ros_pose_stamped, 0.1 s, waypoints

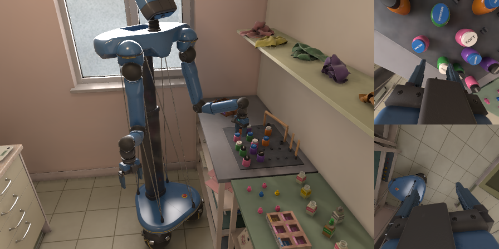R 336 -470 992, 5 -5 -100, 0 -100 5, 94. L 457 328 974, -1 1 -100, 97 -23 -1, 54. Base. Camera 1309 -1026 1947, -61 61 -50, 71 70 -2
right_pose: {position: {x: 0.3359, y: -0.4704, z: 0.9920}, orientation: {x: 0.999, y: 0.000, z: 0.025, w: 0.024}}
right_gripper: {position: 0.0940}
left_pose: {position: {x: 0.4573, y: 0.3277, z: 0.9742}, orientation: {x: -0.783, y: -0.622, z: 0.001, w: 0.005}}
left_gripper: {position: 0.0539}
base: {forward: 0.0000, left: 0.0000, turn_left: 0.000}

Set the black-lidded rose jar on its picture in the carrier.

right_pose: {position: {x: 0.3365, y: -0.4704, z: 0.9921}, orientation: {x: 0.999, y: 0.000, z: 0.023, w: 0.022}}
left_pose: {position: {x: 0.5345, y: 0.2633, z: 0.9742}, orientation: {x: -0.780, y: -0.625, z: 0.001, w: 0.002}}
base: {forward: -0.0002, left: 0.0001, turn_left: 0.000}
